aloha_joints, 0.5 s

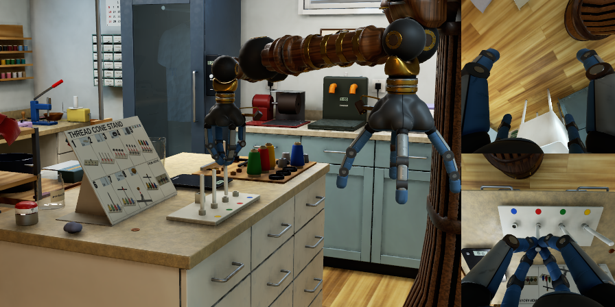R joints 14 77 -88 95 77 -93 48, 627 100 1013, 0 0 -100, 84 54 0, 7, tips 0 -14 178, 14 0 178, 1 13 179, -13 0 178. L joints 27 84 86 119 -87 -96 -56, 150 747 1098, 0 0 -100, 0 -100 0, 195, tips 0 110 179, 110 0 179, 0 -110 179, -110 0 179. Torso joints 404. Base. Camera 248 2052 1376, 18 -97 -17, -98 -18 0
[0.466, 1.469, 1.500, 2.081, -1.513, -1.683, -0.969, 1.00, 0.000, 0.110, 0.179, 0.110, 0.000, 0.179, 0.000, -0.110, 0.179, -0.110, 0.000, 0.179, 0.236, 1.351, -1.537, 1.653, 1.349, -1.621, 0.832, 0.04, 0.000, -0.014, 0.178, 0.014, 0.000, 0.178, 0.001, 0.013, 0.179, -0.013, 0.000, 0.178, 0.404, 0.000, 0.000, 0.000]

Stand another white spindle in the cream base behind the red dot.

[0.466, 1.469, 1.500, 2.080, -1.513, -1.683, -0.969, 1.00, 0.000, 0.110, 0.179, 0.110, 0.000, 0.179, 0.000, -0.110, 0.179, -0.110, 0.000, 0.179, 0.256, 1.328, -1.551, 1.682, 1.304, -1.588, 0.847, 0.00, 0.000, -0.007, 0.175, 0.005, 0.000, 0.173, 0.002, 0.006, 0.175, -0.006, -0.001, 0.174, 0.404, 0.000, 0.000, 0.000]
